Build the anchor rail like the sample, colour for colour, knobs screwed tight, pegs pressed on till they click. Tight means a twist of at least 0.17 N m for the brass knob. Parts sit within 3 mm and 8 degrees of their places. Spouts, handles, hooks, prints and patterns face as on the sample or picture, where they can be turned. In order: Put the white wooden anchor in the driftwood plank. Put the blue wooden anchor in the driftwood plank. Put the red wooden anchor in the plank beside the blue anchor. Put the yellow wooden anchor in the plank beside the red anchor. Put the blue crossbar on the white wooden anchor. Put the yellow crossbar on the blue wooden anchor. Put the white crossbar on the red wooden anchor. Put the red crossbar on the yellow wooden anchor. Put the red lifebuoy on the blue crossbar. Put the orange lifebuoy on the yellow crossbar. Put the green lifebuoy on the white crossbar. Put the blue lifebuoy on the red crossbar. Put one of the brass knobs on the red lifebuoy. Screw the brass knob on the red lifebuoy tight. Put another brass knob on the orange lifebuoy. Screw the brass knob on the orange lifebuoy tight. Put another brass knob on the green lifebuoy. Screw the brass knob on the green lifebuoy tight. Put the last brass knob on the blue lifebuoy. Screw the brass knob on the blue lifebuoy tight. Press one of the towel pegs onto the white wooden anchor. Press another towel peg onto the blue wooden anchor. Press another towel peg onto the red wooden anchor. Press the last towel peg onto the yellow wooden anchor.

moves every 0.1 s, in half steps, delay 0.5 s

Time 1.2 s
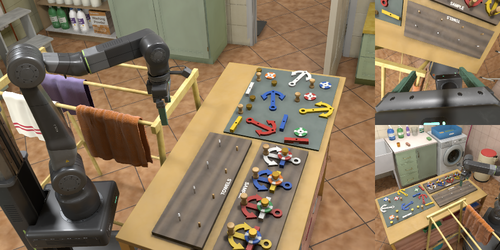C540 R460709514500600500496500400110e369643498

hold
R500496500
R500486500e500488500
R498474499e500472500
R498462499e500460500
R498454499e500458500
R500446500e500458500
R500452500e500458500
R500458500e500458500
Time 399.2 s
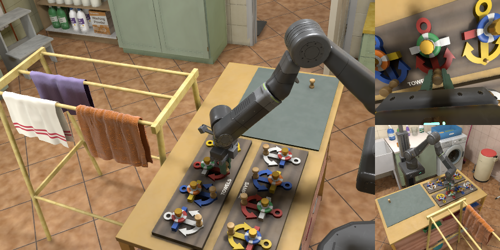C540 R504770502500600500556500583021e564642488

R502464501
R502440501
R504422501
R511428511
R522446526500500500505
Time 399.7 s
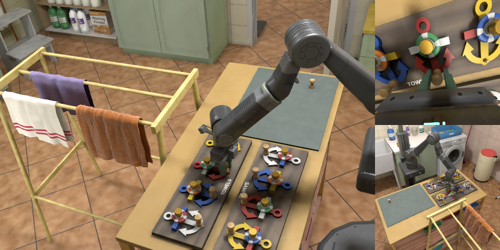C540 R504770502500600500557500582030e564642488

R544468552
R566480577
R581490596
R585498602
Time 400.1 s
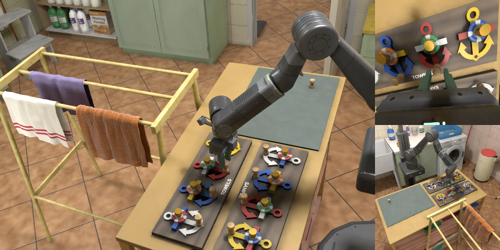C540 R504759502500600500556500583030e570636488

R587502603
R587502601
R587502601
R587502601
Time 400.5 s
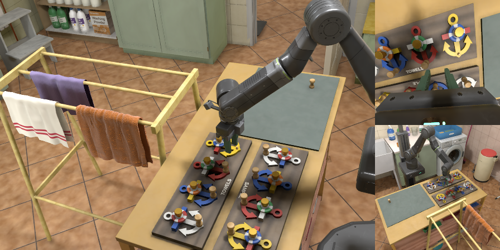C540 R513751512500600500557500583035e578628494

R585502602
R585502602501500498500
R585502602
R585502600
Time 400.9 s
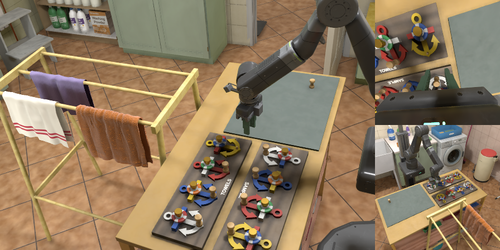C540 R531751534499600500556500583035e586623505

R587500601
R587500603
R585502602
R583502601
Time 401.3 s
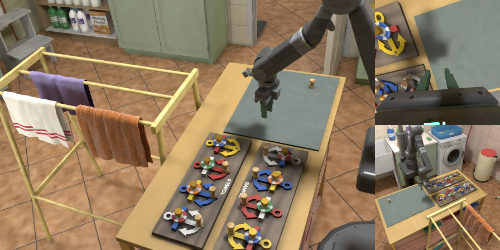C540 R550751556500600500556501583035e594621517

R585502602
R585502602
R585502602
R584502599
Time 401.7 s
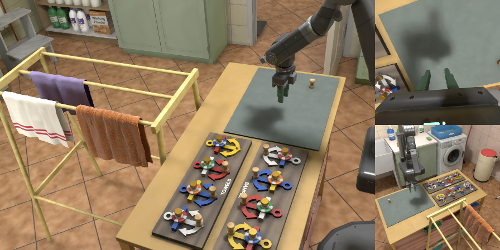C540 R569752577500600500556501583035e602621529

R578508591
R567516580
R546526552
R524530527
